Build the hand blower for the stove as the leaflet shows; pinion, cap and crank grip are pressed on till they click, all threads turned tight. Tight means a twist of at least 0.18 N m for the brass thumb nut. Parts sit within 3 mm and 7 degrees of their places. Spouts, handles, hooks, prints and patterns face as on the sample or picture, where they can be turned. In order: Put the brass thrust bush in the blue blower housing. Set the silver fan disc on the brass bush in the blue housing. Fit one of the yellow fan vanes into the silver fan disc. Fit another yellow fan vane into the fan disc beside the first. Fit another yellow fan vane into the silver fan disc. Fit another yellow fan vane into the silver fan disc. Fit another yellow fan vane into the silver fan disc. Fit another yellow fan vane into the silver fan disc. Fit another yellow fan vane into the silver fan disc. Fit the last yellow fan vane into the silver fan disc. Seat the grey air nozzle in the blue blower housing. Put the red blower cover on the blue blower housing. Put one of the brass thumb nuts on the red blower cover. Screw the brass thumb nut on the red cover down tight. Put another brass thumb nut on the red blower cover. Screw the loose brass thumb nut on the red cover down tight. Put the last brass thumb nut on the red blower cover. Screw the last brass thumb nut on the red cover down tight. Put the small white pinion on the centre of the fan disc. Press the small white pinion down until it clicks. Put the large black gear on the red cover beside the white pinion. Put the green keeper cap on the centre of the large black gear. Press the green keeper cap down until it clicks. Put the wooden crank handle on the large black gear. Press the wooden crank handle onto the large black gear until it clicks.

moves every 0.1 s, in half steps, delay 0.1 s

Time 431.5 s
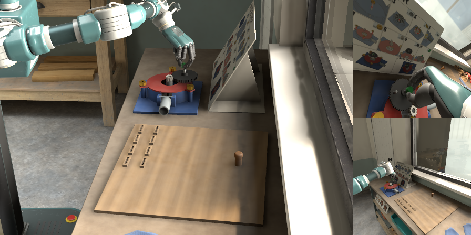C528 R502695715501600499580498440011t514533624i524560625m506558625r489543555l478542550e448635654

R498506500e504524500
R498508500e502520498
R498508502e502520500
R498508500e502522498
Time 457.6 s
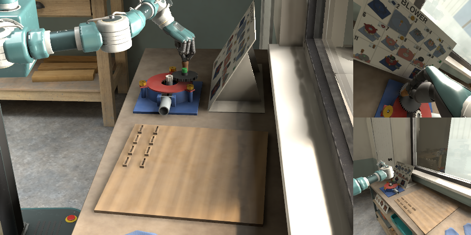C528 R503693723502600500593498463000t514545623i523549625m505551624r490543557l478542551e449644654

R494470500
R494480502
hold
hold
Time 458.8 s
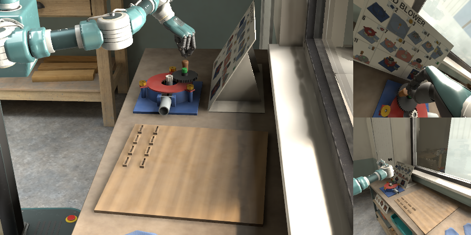C528 R503689723501600500593499463000t515543623i524550626m506553625r490542558l478541552e449642654

Ri500499499
Rt500497500i500504500m500504500r500500502
Rt500487501i502514501m500511501r500499504l500500503
Rt501482501i500516500m500515501r500499505l500500503
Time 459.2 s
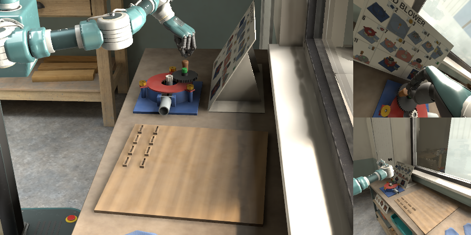C528 R503689723501600500593499463000t514542623i524553625m506555624r490541561l479540555e449642654

Rt501484501i499515500m500512501r500499505l500500503
Rr500500502
Rr500500501l500500501
Rl500499501
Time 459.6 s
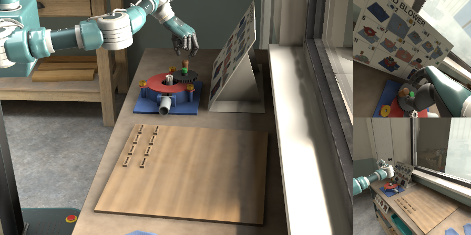C528 R503689723501600500593499463030t515524624i524569626m506569626r490540566l478540558e449642654

hold
hold
Rl501500501
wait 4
R498504500
R498512500
R498520500
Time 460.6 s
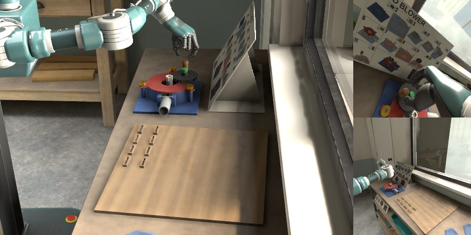C528 R503689723501600500593499463032t515523624i523570626m506570626r490540566l479539560e449642654

R498526500
R498526500
R500524500
R500518500
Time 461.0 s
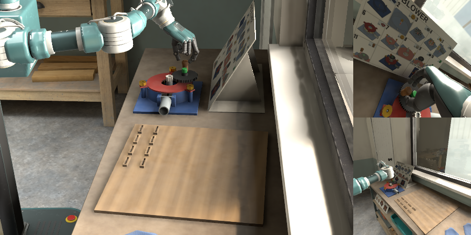C528 R503694723501600500593499463032t515523624i523570626m506570626r490540566l479539560e449645654

R498512500
hold
R498502500
hold
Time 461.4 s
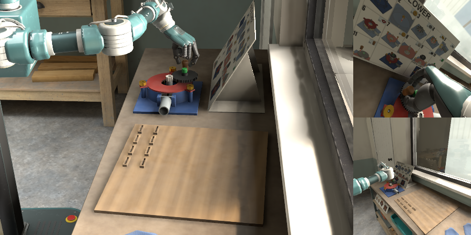C528 R503697723501600499593499463032t515523624i523570626m506570626r490540566l479539560e449646654

Rt500505500i500494500m500494500
hold
Rt500505500i500493500m500494500
Rt500505500i500493500m500494500
Ri500493500m500494500
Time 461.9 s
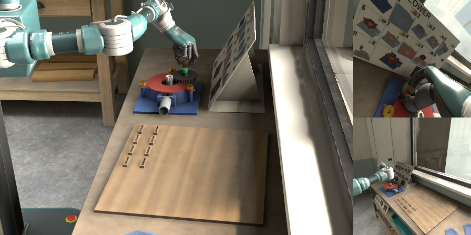C528 R503697723501600499593499463021t516528624i523564626m506564626r490540566l479539560e449646654

Rt500501499i500497499m500499499
Rt500503499m500499499r500500499l500500499
Rr500500498l500500498
Rt500504499m500499499r500500497
